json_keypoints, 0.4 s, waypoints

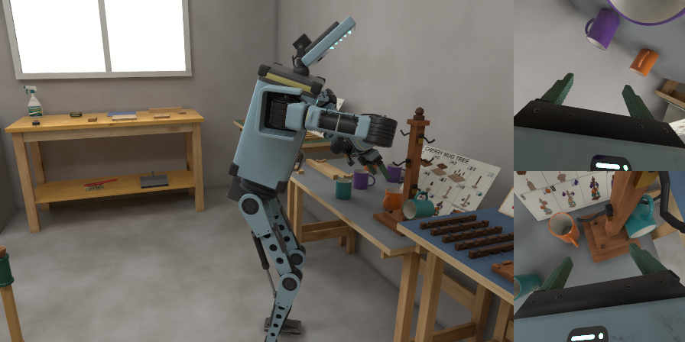R 415 1 212, 56 11 -82, 39 -91 14, 103. L 392 479 186, 73 62 -28, -68 67 -29, 89. Base. Camera 221 -1629 706, -19 94 -29, 98 20 0
{"right": {"points": [348.1, -12.3, 310.4, 391.1, 57.5, 203.2, 439.0, -55.0, 220.2]}, "left": {"points": [304.8, 404.1, 219.6, 354.8, 515.7, 170.1, 429.7, 442.4, 201.9]}, "base": [0.0, 0.0, 0.000]}

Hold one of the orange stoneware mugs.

{"right": {"points": [346.1, 140.8, 220.5, 438.4, 198.1, 140.4, 433.8, 74.7, 142.0]}, "left": {"points": [304.7, 404.2, 220.1, 354.9, 515.7, 170.8, 429.7, 442.4, 202.7]}, "base": [-0.1, -0.1, 0.000]}
